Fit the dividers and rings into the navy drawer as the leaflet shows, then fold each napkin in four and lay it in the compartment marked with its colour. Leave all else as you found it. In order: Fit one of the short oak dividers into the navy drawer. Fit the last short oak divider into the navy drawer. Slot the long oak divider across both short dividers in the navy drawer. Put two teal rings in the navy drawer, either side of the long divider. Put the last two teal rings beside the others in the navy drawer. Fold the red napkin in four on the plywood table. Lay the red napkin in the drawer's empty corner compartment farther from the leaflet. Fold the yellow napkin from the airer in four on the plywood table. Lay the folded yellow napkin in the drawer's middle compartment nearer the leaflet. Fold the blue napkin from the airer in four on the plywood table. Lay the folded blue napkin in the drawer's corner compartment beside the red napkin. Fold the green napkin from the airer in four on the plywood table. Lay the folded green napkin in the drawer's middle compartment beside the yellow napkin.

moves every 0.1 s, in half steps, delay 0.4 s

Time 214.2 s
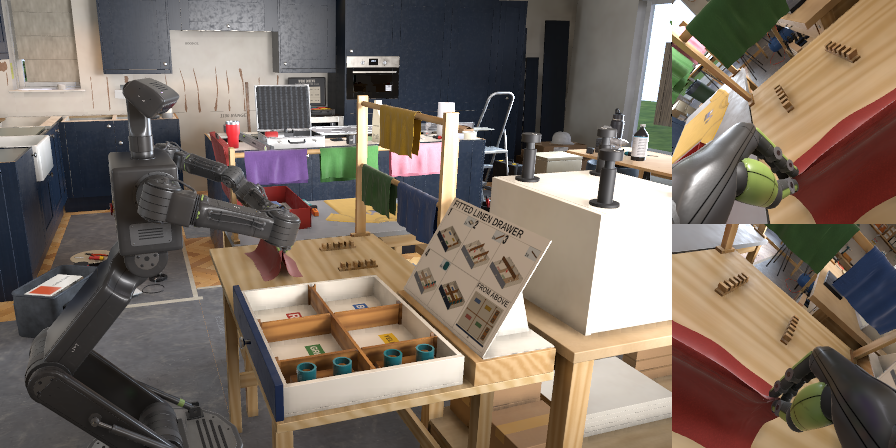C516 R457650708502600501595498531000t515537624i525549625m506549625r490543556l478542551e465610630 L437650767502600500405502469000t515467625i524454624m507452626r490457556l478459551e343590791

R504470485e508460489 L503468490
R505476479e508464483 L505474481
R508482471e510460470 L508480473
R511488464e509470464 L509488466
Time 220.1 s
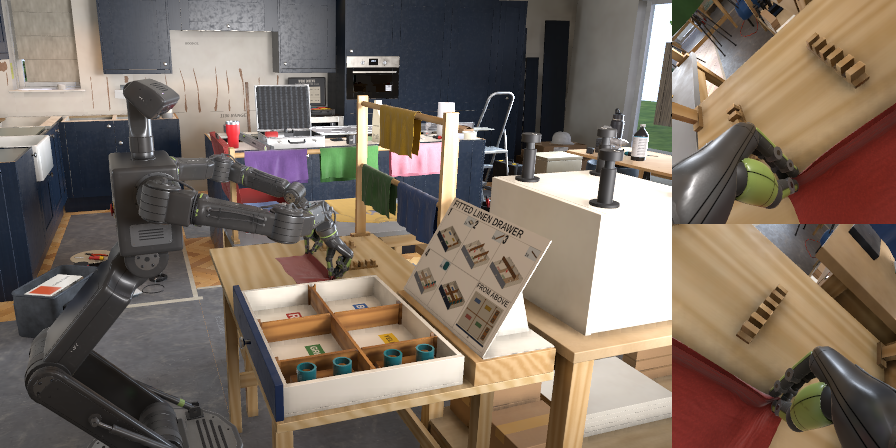C516 R500670698477597493592524530000t515537624i525549625m506549625r490543556l478542551e467606621 L479670757477597492408476470000t515466625i524453625m507452626r490457556l478459551e396599775

R500498502t500494500i499507499m500506500r500500502 L502498500t500506500i499493499m500494500l500500503
R502498502500500500500i500502500 L502500500t500501500i500498500r500500502
Rr500500502 L502500500r500500501
R500500500 L502500500
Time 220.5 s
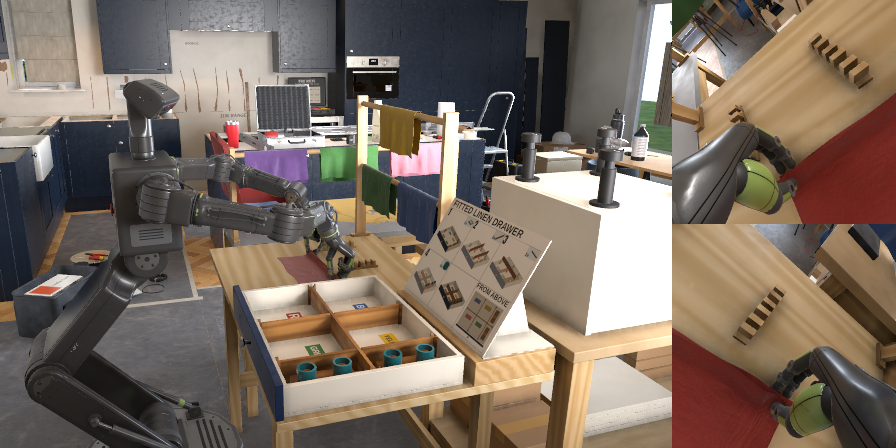C516 R501670698477597493592524530024t515527624i524566626m506566625r490541563l479539558e467606621 L480670758477597492408476470023t515473624i524435626m506435625r490460564l479461558e397599775

R500500500i500499500
Rr500499501 L500500498
hold
hold
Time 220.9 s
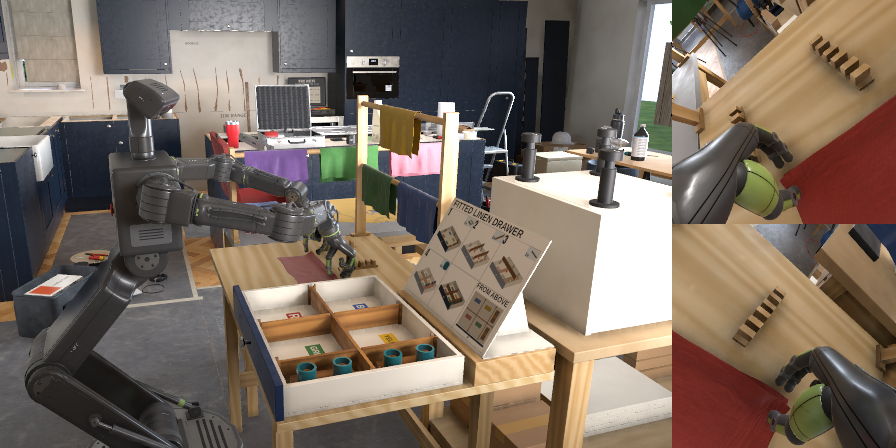C516 R502670699477597492592524530031t515524624i524570625m506570625r490541565l478539559e467606622 L481670758477597492408476470030t515476624i524431626m507431625r490460566l479461560e397599775

hold
R498494498502496498500 L498494500502502498500
R498486498503494495500 L498486498501506494500
R498476498505490491500 L498476498501510490500
R498470498505488489500 L498468498502512488500e484484514
R498466498504486487500 L498464498502514488500e482480515
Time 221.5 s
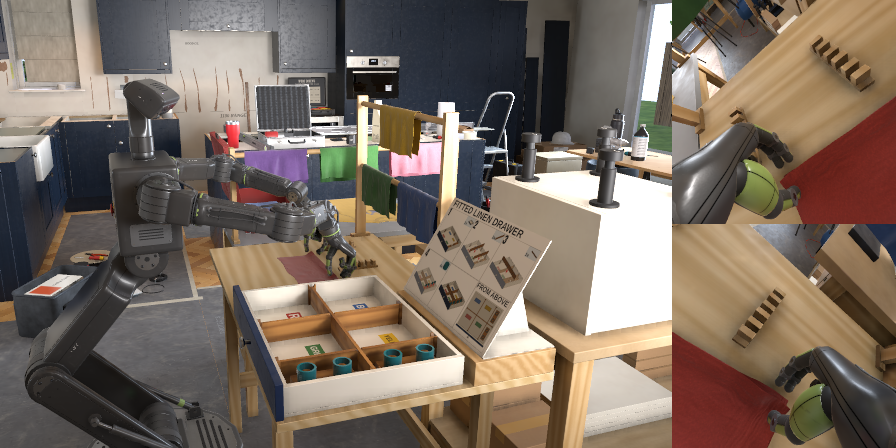C516 R502670699477597492592524531031t515524624i524569625m506570625r490540566l478539559e467606621 L481670758477597492408476470030t515476624i524431626m507431625r490460566l479461560e397599775

R498464498506484487500 L496464499502516486500
R498464498506484487500 L496464499502516486500
R498464498506486487500 L498464498504516485500
R498468498507486489500 L498468498502514488500
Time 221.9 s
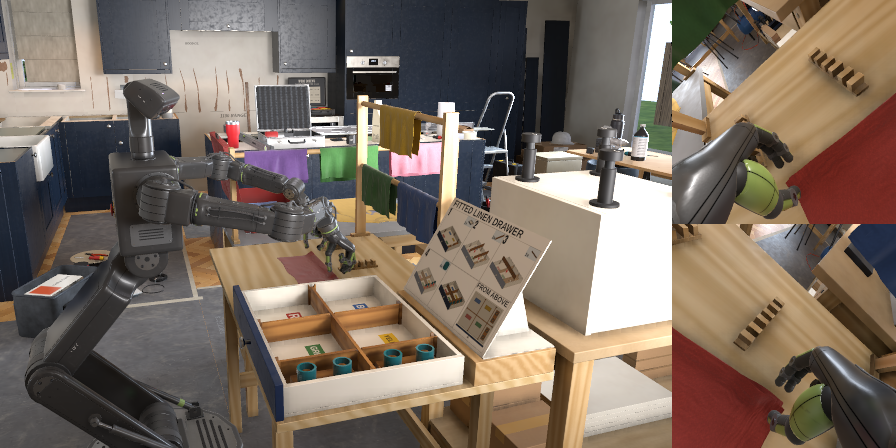C516 R502664699484599494591517538031t515524624i524569625m506570625r490540566l478539559e468603617 L481664758484599495404483477030t515476624i524431626m507431625r490460566l479461560e393596778

R498474498505488491500 L498474498501510490500
R498480498503492492500 L498480500501508492500
R498484500503494493500 L498484498501508494500
R498492498
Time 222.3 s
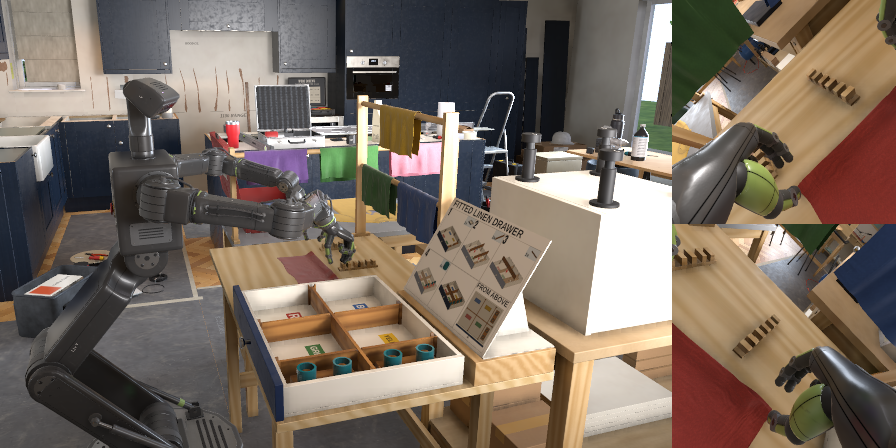C516 R502656699494600497587506549031t515524624i524569625m506570625r490540566l478539559e469600612 L481656758494600499401494488030t515476624i524431626m507431625r490460566l479461560e388594781

hold
R500502498500498500500 L500500498
hold
hold
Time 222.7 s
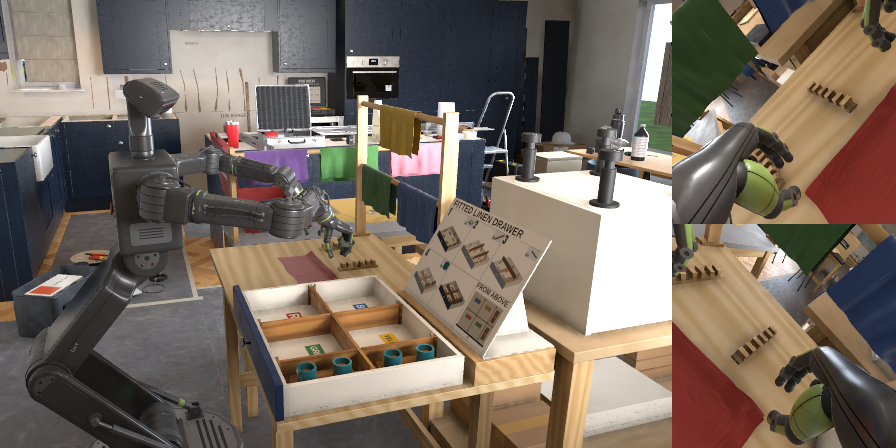C516 R502652699500600500584500554031t515524624i524569625m506570625r490540566l478539559e469599609 L481652758500600500400500494030t515476624i524431626m507431625r490460566l479461560e385593783

R489506495500504500500 L489506495500498498500t500499500i500501500m500501500
R479512493502508500500t501505500i500497500m500498500e501498494 L479512493500494498500
R468518490502510498500t500499500i500499500m500501500 L466520489502490500500e483500508
R462522487500512498500t500506499i499497499m500497499r500500499 L460524486502488500500
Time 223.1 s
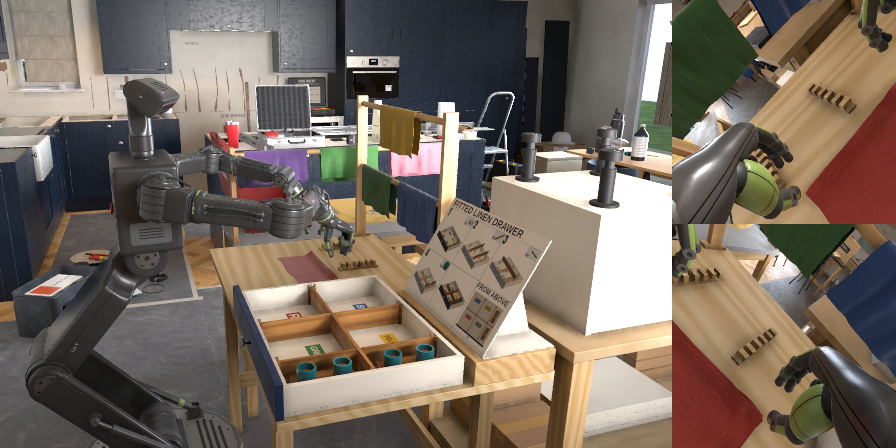C516 R502652699500600500583500555031t515524624i524569625m506570625r490540566l478539559e469599609 L481652758499600500400499494030t515476624i524431626m507431625r490460566l479461560e385593783

R456526486500514500500t500499500i500501500m500500501r500500501 L455526482500486498500
R451532485500516500500r500500501 L449534483500484500500
R449530485500518498500t500498501 L447532483500482500500
R449530485500518500500 L449530481500482500500
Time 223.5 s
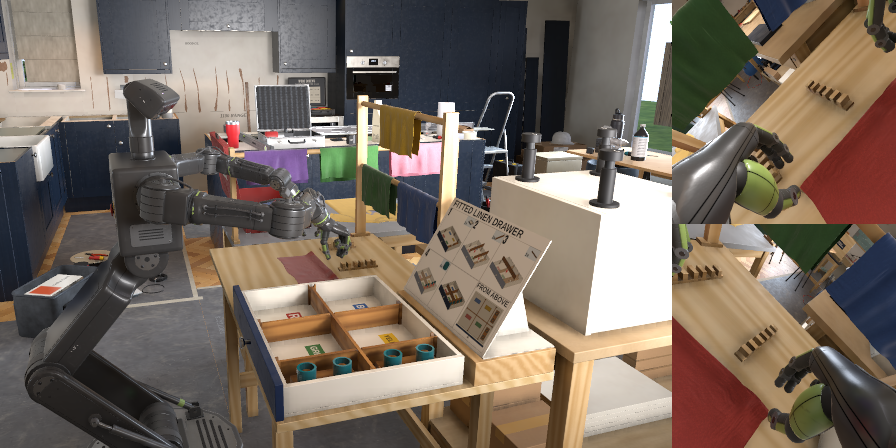C516 R498655697501600501586499550028t515525624i524567625m506569625r490540566l478539559e469600608 L476654756500600501401500489028t515475624i524432626m507431625r490460566l479461560e382594784

R452532487500516500500 L451534481500484500500
R456536486500512500500 L455536484500488500500
R466536489500508500500 L466536487500492500500
R477534491 L476534489
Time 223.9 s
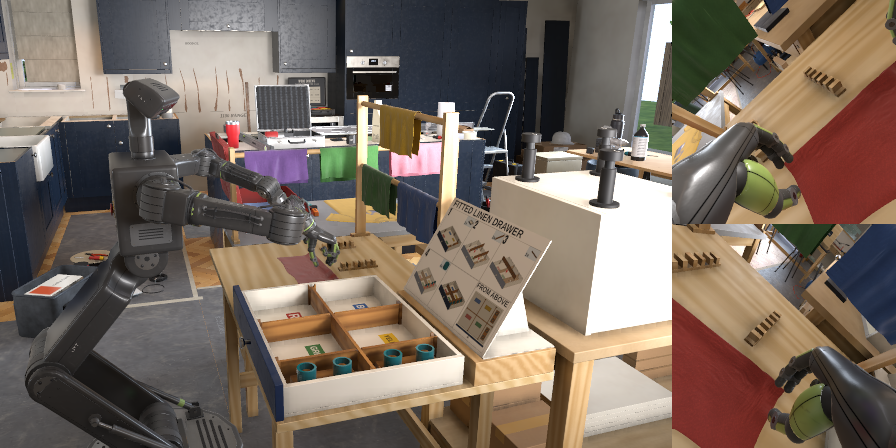C516 R487661694501600501592498539028t515525624i524568625m506569626r490540566l479539559e468605607 L466661753501600500403502477028t515475624i524432626m507431625r490460566l479461560e376598786

R487528496 L487526494
R493518497 L492516497
L496508499
hold
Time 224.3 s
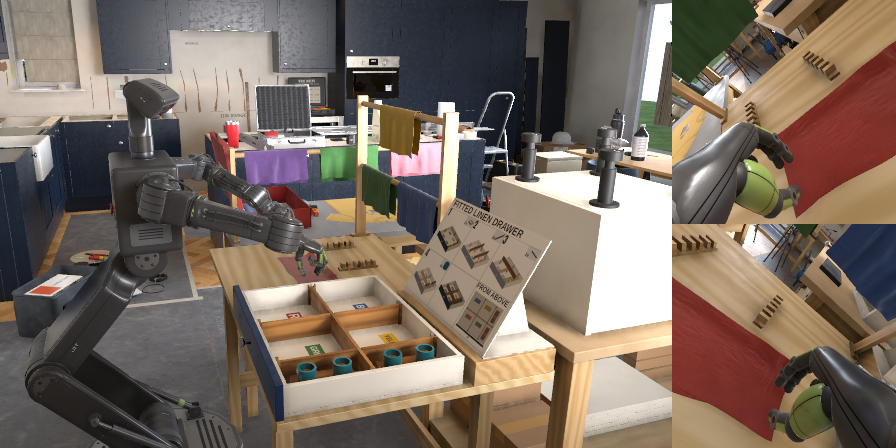C516 R479668692502600501595498531028t515525625i524568625m506569626r490540566l479539559e467610608 L458668750502600501405502469028t515475624i524432626m507431625r490460566l479461560e373602787

hold
hold
R498504498 L500504498
R498508498 L500506498e504496499
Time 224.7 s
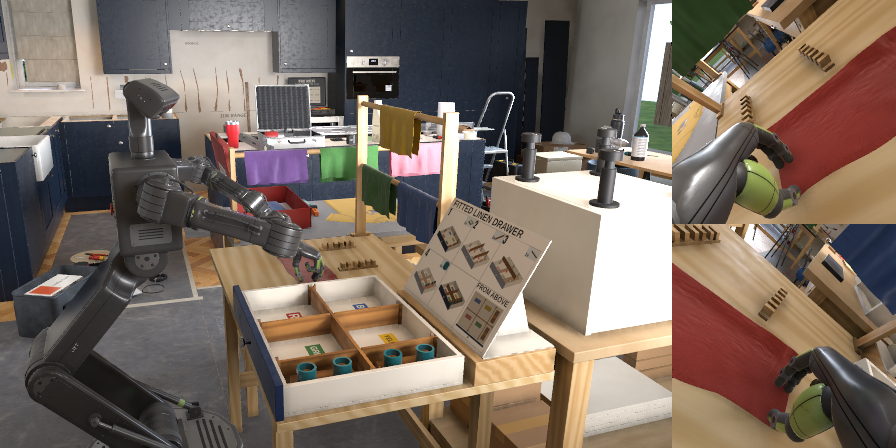C516 R478671691501600501595499532028t515525625i524568625m506569626r490540566l479539559e467612608 L457671749502600501405502469028t515475624i524432626m507431625r490460566l479461560e373603786

R498510498 L498508500e504494499
R500508500 L498506500
R500508500 L498506498
R500508498 L500506498
R498506498e502494502 L500506498
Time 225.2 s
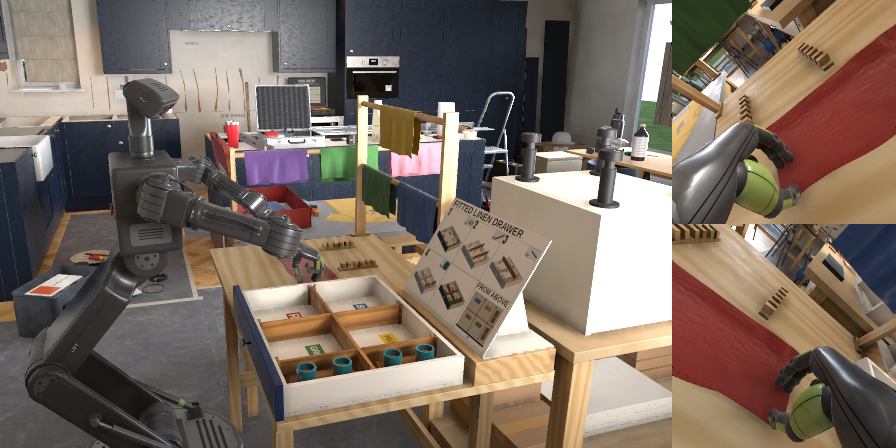C516 R478672691501600501595499532028t515525625i524568625m506569626r490540566l479539559e467612608 L457672749502600501405502469028t515475624i524432626m507431625r490460566l479461560e373602786

R498506498
Rm500499499 L498506498
hold
Li500500499
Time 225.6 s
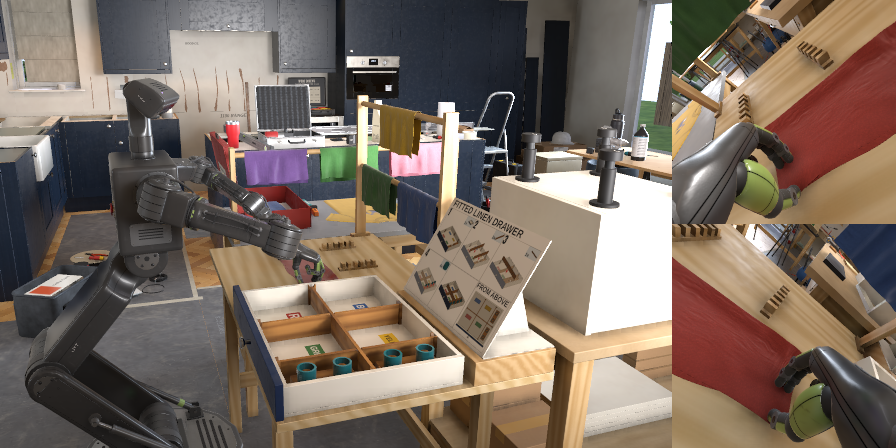C516 R478673691501600501595498532028t515526625i524568625m506569626r490540566l479539559e467612608 L457672749502600501405502469028t515475624i524432626m507432625r490460566l479461560e373603786

Rt500499500
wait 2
Rt500504500i500495500m500496500 Lt500495500i500503501m500505500
hold
Rt500505500i500495500m500496500 Li500504500m500505500
Rt500505500i500495500m500496500 Lt500495500i500506500m500505500
Ri500495500m500496500 Li500506500m500505500
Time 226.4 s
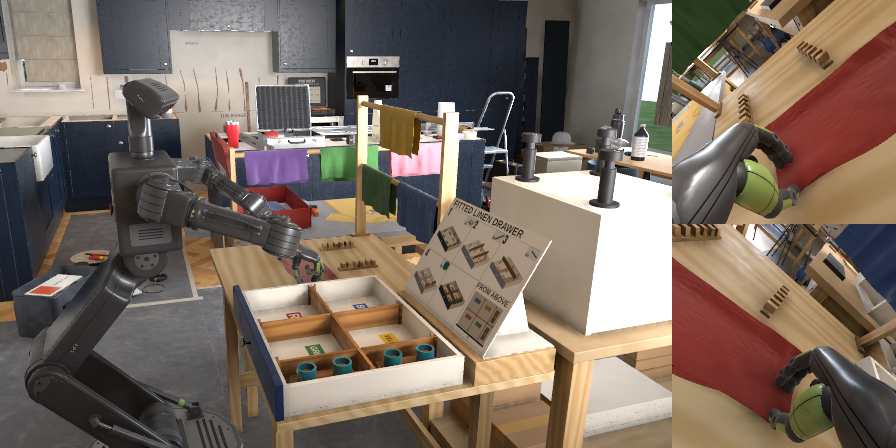C516 R478673691501600501595499532024t515527624i524566625m506566625r490540566l479539559e467612608 L457672749502600501405502469024t515473624i524433625m507434625r490460566l479461560e373603786

Rt500504500i500495500m500496500 Lt500495500i500505500m500505500
Rt500505500i500495500m500496500 Lt500494500i500507500m500506500
Rt500505500i500494500m500496500 Lt500493500i500506500m500506500
Rt500505500i500494500m500496501 Lt501493500i500507500m500506500
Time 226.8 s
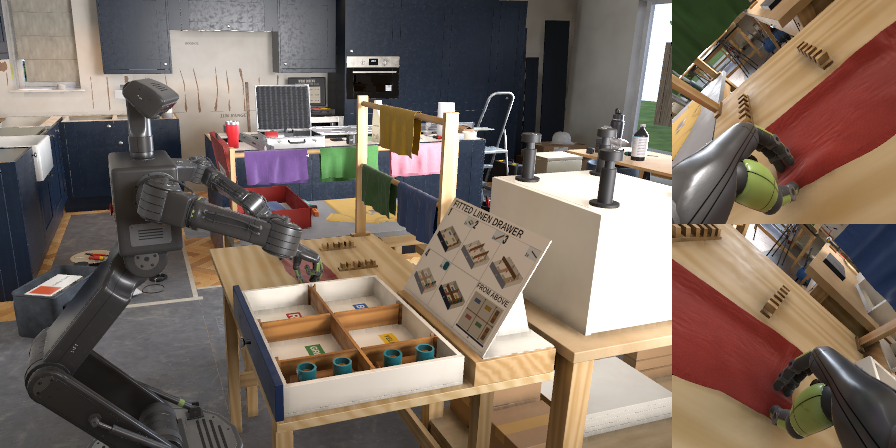C516 R478673691501600501595499532015t515531624i524560626m506561625r490540566l479539559e467612608 L457672749502600501405502469016t515470625i524438626m507439625r490460566l479461560e373603786

Rt500506499i500493499m500496500 L498506500t501493499i499508499m500506499
Rt500507499i499493499m500495500 Lt501492499i499508498m500506499
Rt500507499i499493498m500494499 Li499507498m500506499
Rt500502500m500494500 Lt500496499i500504499m499503500
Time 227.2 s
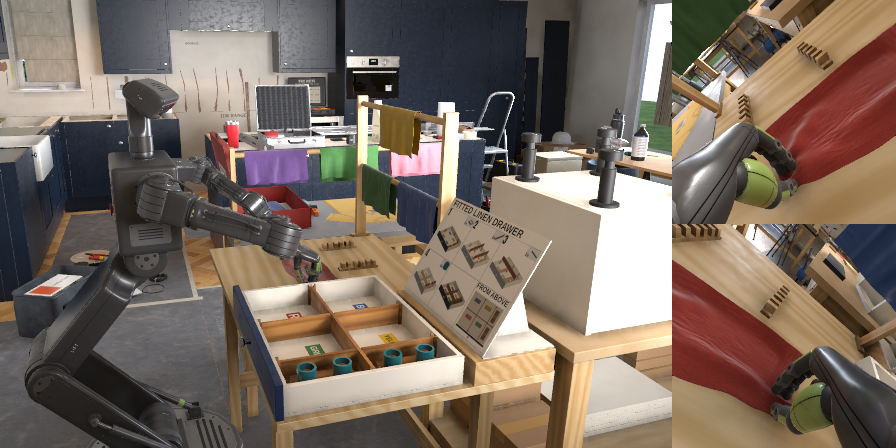C516 R478673691501600501595498532007t515534625i524555626m506557625r490540566l479539559e467612608 L457672749502600501405502469005t514465625i524445626m507445626r490460566l479461560e373603786

Rm500494499 Lt502484495i498507498m499506497r500500499l500500499
Rt501505499i499500500m500498499 Lt503472488i496512495m498512493r500500497l500500497
Rt502518494i498495498m499494496r500500498l500500499 Lt505464482i494515493m498516490l501500497
Rt503530488i496489496m499488493r500500497l501501498 Lr500500497
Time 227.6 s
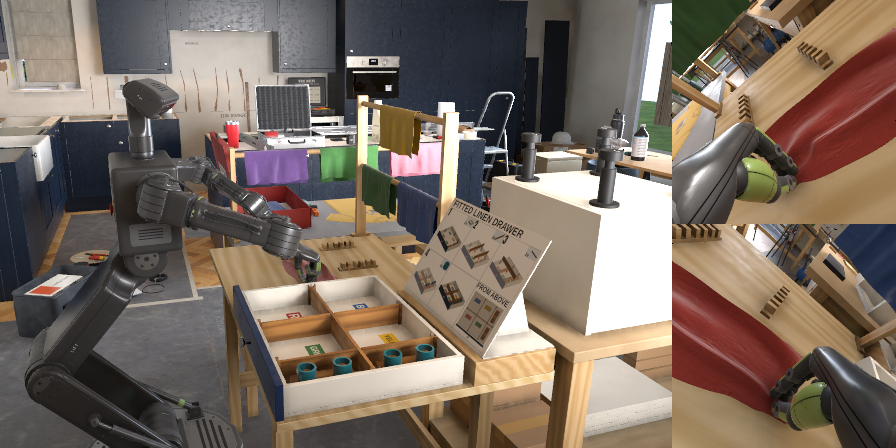C516 R478673692501600501595498532000t514536625i524549625m506552626r490540566l479539559e467612608 L457672749502600501405502469000t515462625i524452625m507449626r490460566l479461560e373603786

Rt505537481i495484492m498484490l501501497 Lt504472484r500500497l501499497
Rt505536482r500500497
Ri495484492r500500497l501500498 Lr500500497l500500498
Rr500500497l500500498 Lr500500497l500500498
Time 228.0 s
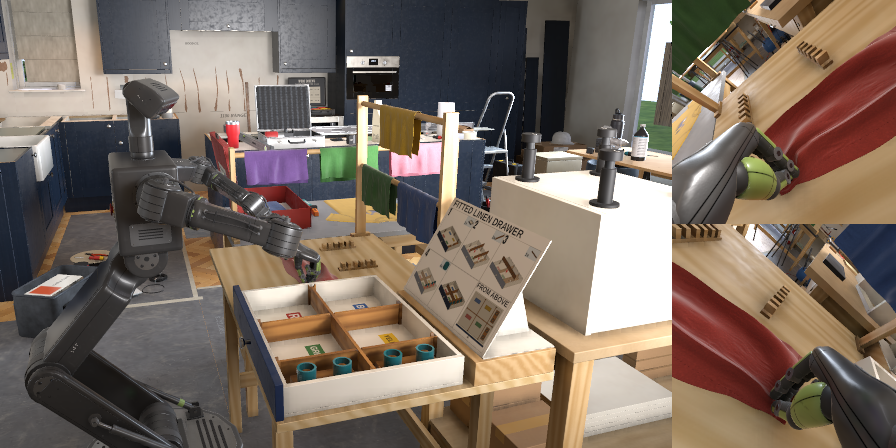C516 R478673692501600501595498532000t515538625i524549625m508550625r490540564l479539558e467612608 L457673749502600501405502469000t515452623i524455624m506452624r490460563l479461557e373603786

Rr500500497l500500498 Ll500500498
Ri495483492l500500498 Lt504474485r500499498l500499498
Rr500501497l500501498 Lr500499498
Rl500501498 Ll500499499
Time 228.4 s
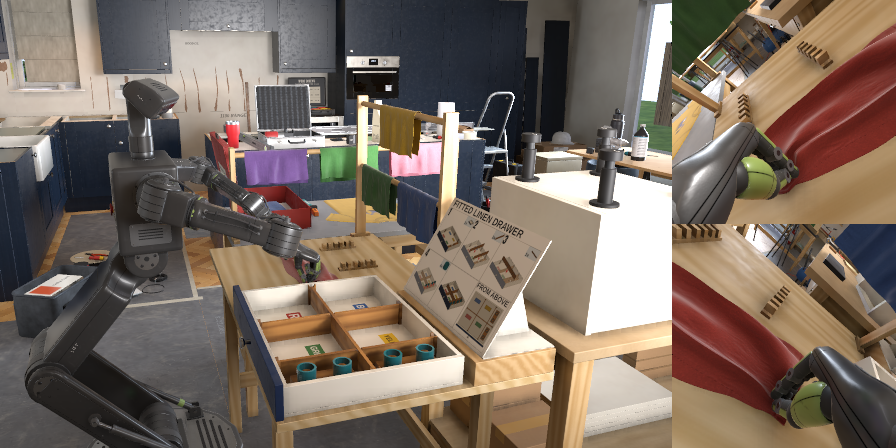C516 R478673692501600501595498532000t515539625i523549625m507551625r490540561l479540555e467612608 L457673749502600501405502469000t515451622i524455624m506452624r490460559l479460554e373603786

Rt505536482r500501498l500501498 Lr499499499l500499499
Rr500501498
Rl500501499 Lr500499499
Rr500501499 Lr500498499
Rr500502499
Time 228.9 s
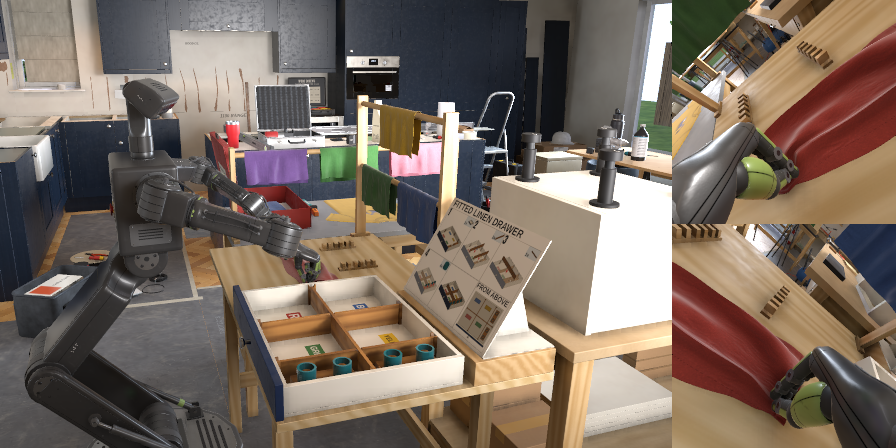C516 R478673692501600501595498532000t515539625i524549625m507551625r490541557l478541551e467612608 L457673749502600501405502469000t515451622i524455624m506452624r490458557l478459551e373603786

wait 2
R501496496 L502492500
R503484495 L504482501
R504474499m497483490 L508472501
R502470500 L506470501
R500468500 L506470501
R500470500m497483490 L506472501
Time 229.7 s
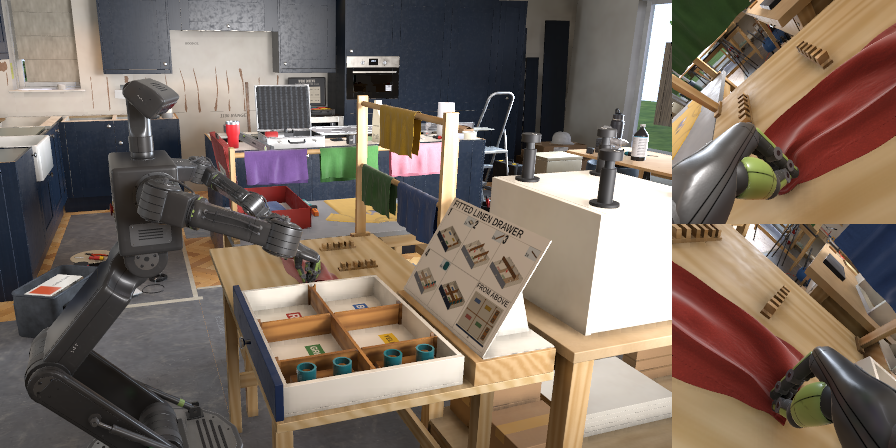C516 R478671691501600501595499532000t515539625i524549625m507551625r490543556l478542551e467611608 L457671750502600501405502469000t515451622i524455624m506452624r490457556l478459551e373602786

R502476500 L506476501t501497499i498499500m500502499r500501501l500500501
R502480500 L504480501r500501503l501501502
Lm500502499r500501504l501501503
L500498498t502488495i497507497m500507496r500499499l500500499
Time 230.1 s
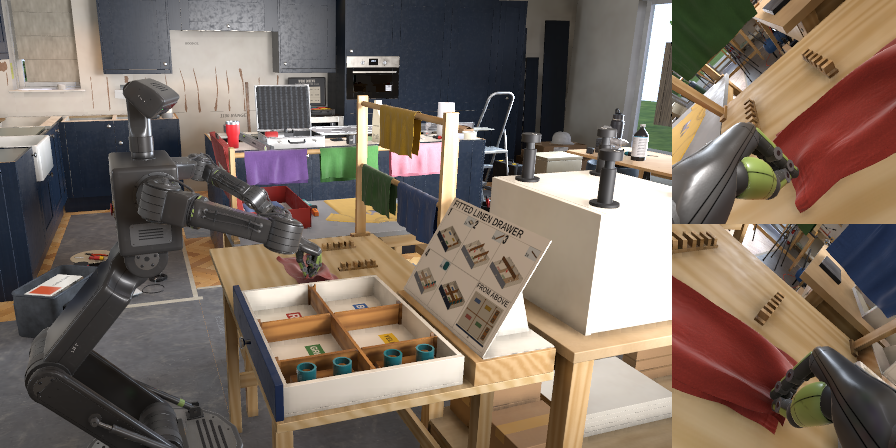C516 R479665691501600501595499532000t515539625i524549625m507551625r490543556l478542551e468608608 L459665750502600501405502469000t515451622i524455624m506452624r490457556l478459551e374599787

Lt501493496i499505498m499505497
Lt500500499i500501500m499501500
Lt499504500i501499500m499499500l500499499
R498500500 Lt499503500r500501501l500500501
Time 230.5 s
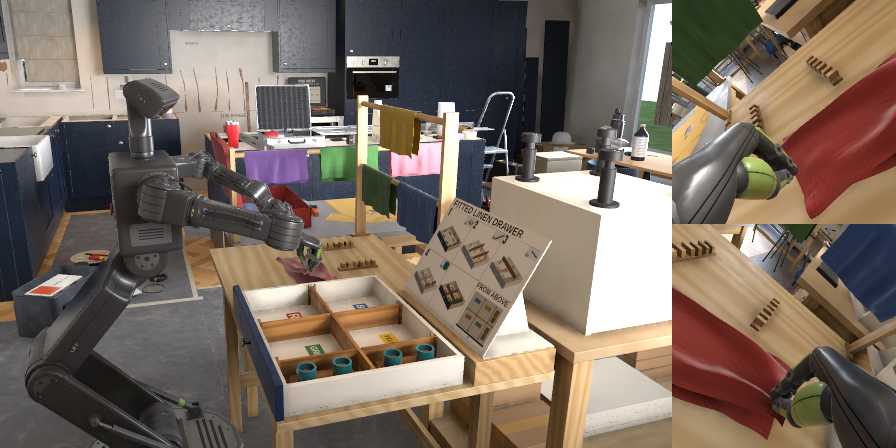C516 R479662692501600501595498532000t515540625i524549625m507551626r490543556l478542551e468607607 L459662750502600501405502469000t515452623i524451625m506450625r490458559l479459553e374598787

L496506499t499505500i502497501m500497501
L489514495t499512501i502488502m499489502r500502504l501502503
L487522494t499520501i502481502m499482502r500503505l501503505
L487524494t499520501i501486500m500483501r500501507l501502506
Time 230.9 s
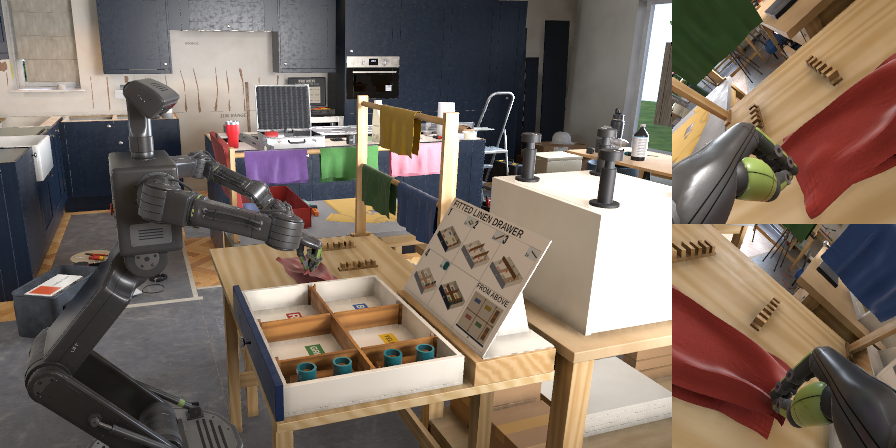C516 R479662692501600501595499532000t515540625i524549625m507551626r490543556l478542551e468607608 L460662750502600501405502469000t514454622i524451625m505450625r490457556l478458551e374598787

L489524493t500512501i499493499m501490500r500500505
L489524495t501505501i499493499r500499503l500499503
L491520495m501500499r500500502
L493518497t501499500
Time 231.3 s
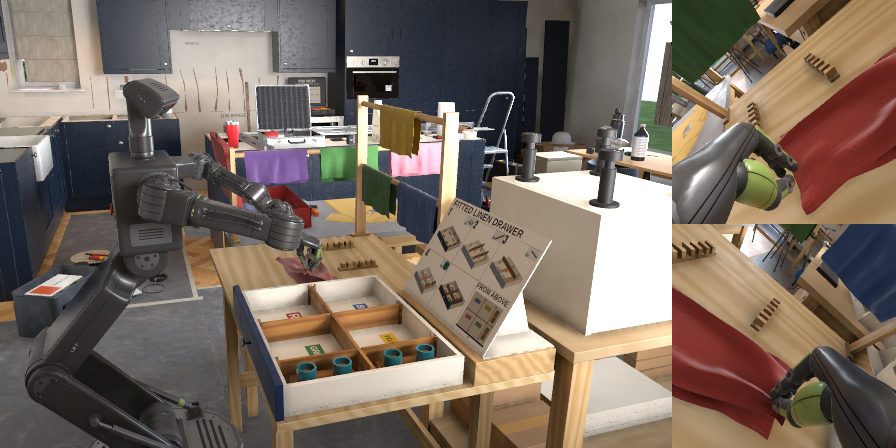C516 R479662692501600501595499532000t515540625i524549625m507551626r490543556l478542551e468607608 L458665750502600501405502469015t513468623i526440628m504437627r490460561l479461555e373600787

L495514497i499499499
hold
Lt501499501i499501500m501501500
hold
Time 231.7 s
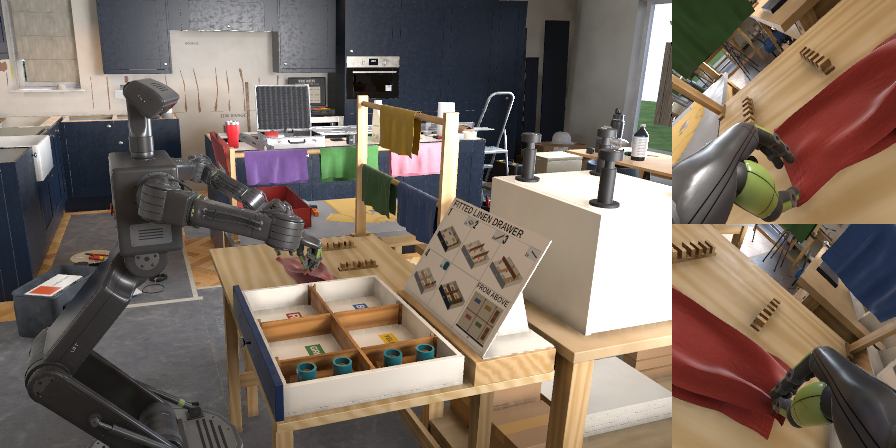C516 R479662692501600501595499532000t515540625i524549625m507551626r490543556l478542551e468607608 L456669749502600501405502469030t514476624i525431626m505431626r490459566l478461559e372602787

Li500501500
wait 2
L500506498e504496499
L500512498e504498499
L500514500
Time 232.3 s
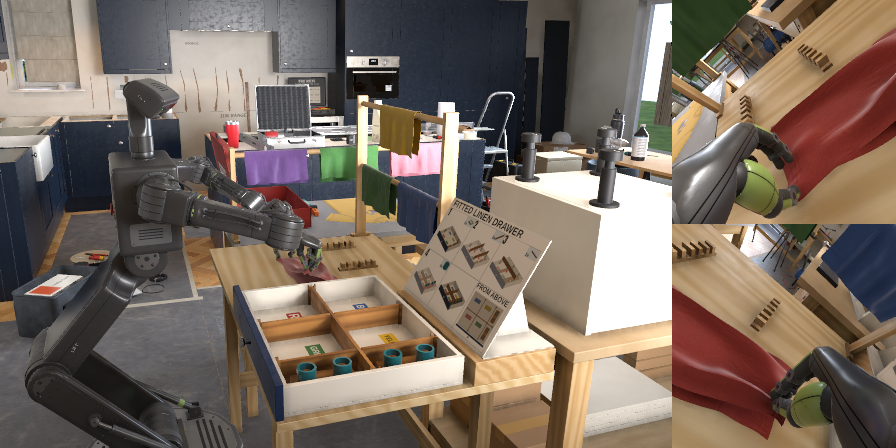C516 R479662692501600501595499532000t515540625i524549625m507551626r490543556l478542551e468607608 L456670749502600501405502469027t515475625i524432625m506432626r490460566l478461559e372603787

L498514500
hold
Lm500499500
hold
hold
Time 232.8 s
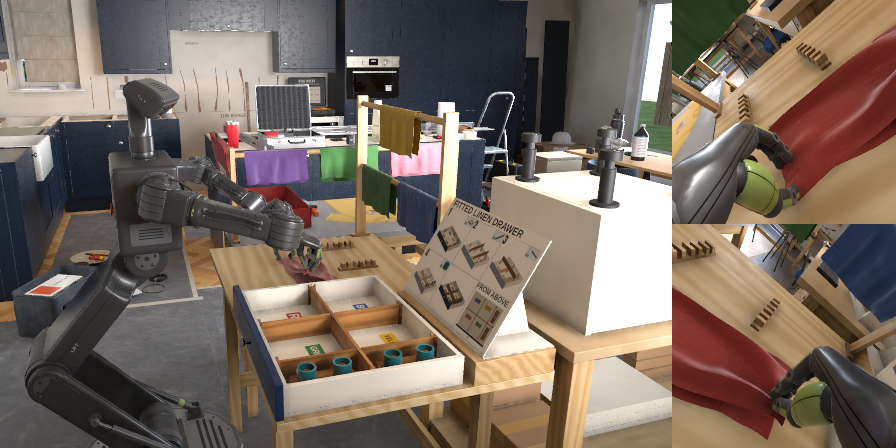C516 R479662692501600501595499532000t515540625i524549625m507551626r490543556l478542551e468607608 L456672749502600501405502469027t515475625i524432625m506432625r490460566l478461559e373603786

Lt500494500i500505500m500505500
hold
Lt500494500i500505500m500505500
Lt500494500i500505500m500505500
Lt500494500i500505500m500505500
Lt500494500i500506500m500505500
